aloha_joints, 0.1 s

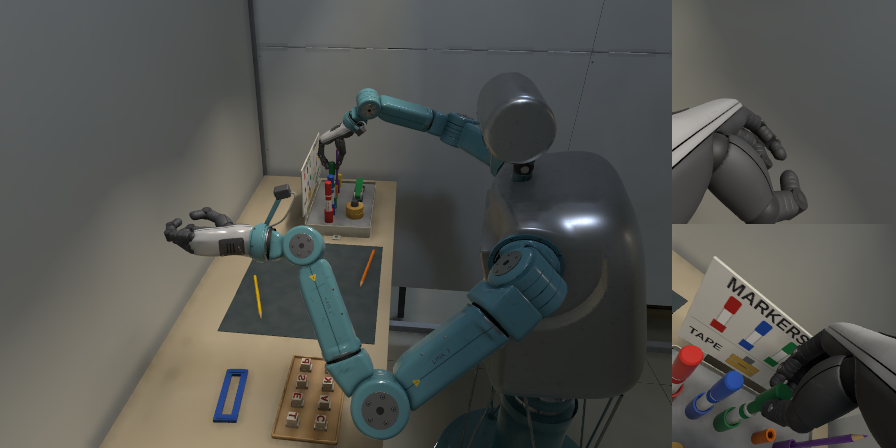R joints 101 60 -68 86 70 -74 24, 652 -389 175, 1 -1 -100, 100 1 1, 13, tips 15 32 124, 21 61 125, 4 59 125. L joints 60 34 -15 114 0 -65 128, 695 310 358, 90 -43 6, -43 -90 2, 7, tips 18 -31 106, 18 -63 108, 6 -44 74. Torso joints 158. Base. Camera 213 941 776, 27 -82 -50, -95 -30 -1
[1.052, 0.595, -0.261, 1.990, 0.002, -1.133, 2.226, 0.07, 0.018, -0.031, 0.106, 0.018, -0.063, 0.108, 0.006, -0.044, 0.074, 1.760, 1.044, -1.182, 1.499, 1.223, -1.283, 0.421, 0.13, 0.015, 0.032, 0.124, 0.021, 0.061, 0.125, 0.004, 0.059, 0.125, 0.158, 0.000, 0.000, 0.000]

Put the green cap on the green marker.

[1.052, 0.595, -0.261, 1.989, 0.002, -1.133, 2.226, 0.08, 0.018, -0.031, 0.107, 0.018, -0.063, 0.108, 0.006, -0.044, 0.074, 1.736, 1.050, -1.185, 1.508, 1.214, -1.260, 0.430, 0.01, 0.015, 0.040, 0.122, 0.021, 0.058, 0.124, 0.004, 0.055, 0.123, 0.158, 0.000, 0.000, 0.000]
